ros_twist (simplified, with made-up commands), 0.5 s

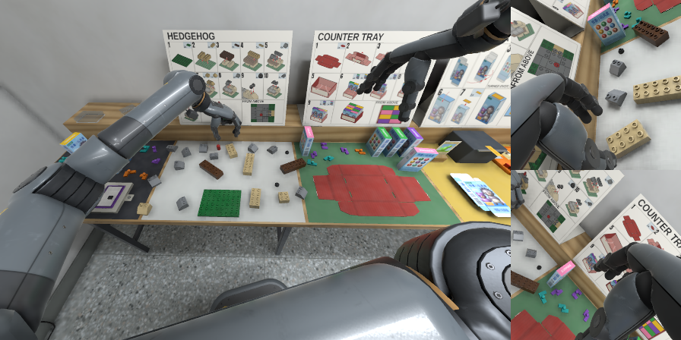R 400 -377 306, 0 0 -100, 100 1 0, 96, tips 17 -13 122, 29 106 123, 6 107 125, -18 107 121. L 645 -39 86, 0 0 -100, -17 98 0, 50, tips 17 -14 124, 27 -80 125, 6 -80 124, -13 -40 67. Head -14 51. Camera 124 -19 497, 61 -15 -77, -24 -97 0

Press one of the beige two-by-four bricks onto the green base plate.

right_twist: {linear: {x: 0.000, y: 0.000, z: 0.000}, angular: {x: 0.00, y: 0.00, z: 0.00}}
right_gripper: {position: 0.096}
right_thumb: {thumb_x: 0.000, thumb_y: 0.000, thumb_z: 0.000}
right_index: {index_x: 0.000, index_y: 0.000, index_z: 0.000}
right_middle: {middle_x: 0.000, middle_y: 0.000, middle_z: 0.000}
right_ring: {ring_x: 0.000, ring_y: 0.000, ring_z: 0.000}
left_twist: {linear: {x: -0.016, y: -0.011, z: -0.038}, angular: {x: -0.02, y: 0.00, z: -0.04}}
left_gripper: {position: 0.049}
left_thumb: {thumb_x: 0.000, thumb_y: 0.000, thumb_z: 0.000}
left_index: {index_x: 0.000, index_y: 0.000, index_z: 0.000}
left_middle: {middle_x: 0.000, middle_y: 0.000, middle_z: 0.000}
left_ring: {ring_x: 0.000, ring_y: 0.000, ring_z: 0.000}
head: {pan: 0.00, tilt: 0.00}
